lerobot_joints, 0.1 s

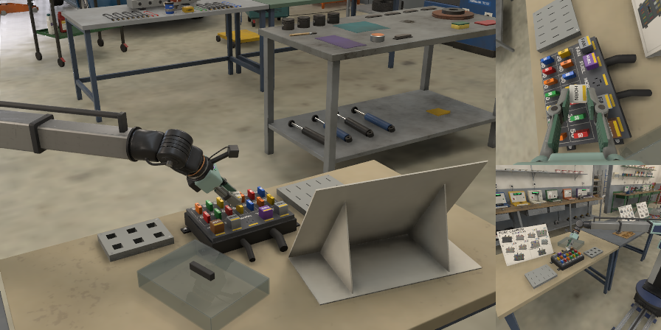R joints 47 90 229 229 35 -67 -36, 822 -659 121, 66 7 -75, -21 -94 -28, 27. Torso joints 601. Base. Camera 234 -1824 812, 44 80 -42, 87 -49 -2
{"j1.pos": 47.3, "j2.pos": 90.0, "j3.pos": 229.3, "j4.pos": 229.3, "j5.pos": 35.4, "j6.pos": -66.8, "j7.pos": -36.5, "grip.pos": 28, "t1.pos": 601.3, "forward.pos": 0.0, "left.pos": 0.0, "turn_left.pos": 0.0}

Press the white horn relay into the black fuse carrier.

{"j1.pos": 47.0, "j2.pos": 88.8, "j3.pos": 240.6, "j4.pos": 240.6, "j5.pos": 33.5, "j6.pos": -61.9, "j7.pos": -52.4, "grip.pos": 0, "t1.pos": 601.3, "forward.pos": 0.0, "left.pos": 0.0, "turn_left.pos": 0.0}
